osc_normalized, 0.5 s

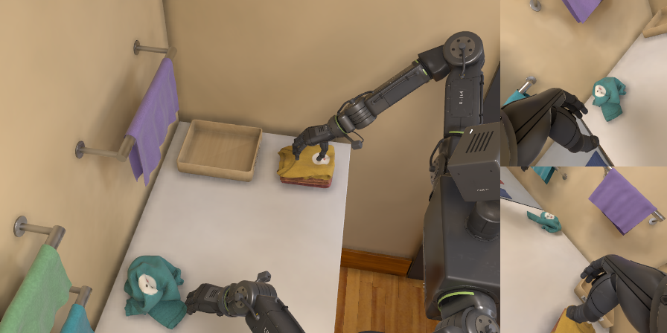R 431 -343 999, 19 4 -98, 95 23 19, 51, tips 13 7 104, 17 71 106, 3 71 105, -10 71 102, -24 73 92. L 596 169 1003, 13 -3 -99, -96 26 -14, 40, tips 13 -13 105, 18 -65 106, 3 -66 106, -11 -66 102, -23 -68 92. Base. Camera 395 707 2121, 13 -65 -75, -98 -19 0

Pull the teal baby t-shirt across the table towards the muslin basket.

[0.078, 0.087, 0.009, 0.008, 0.026, 0.020, -0.27, 0.000, 0.000, 0.000, 0.000, 0.000, 0.000, 0.000, 0.000, 0.000, 0.000, 0.000, 0.000, 0.000, 0.000, 0.000, -0.001, 0.002, 0.000, 0.000, 0.000, 0.000, -0.01, 0.000, 0.000, 0.000, 0.000, 0.000, 0.000, 0.000, 0.000, 0.000, 0.000, 0.000, 0.000, 0.000, 0.000, 0.000, 0.000, 0.000, 0.000]
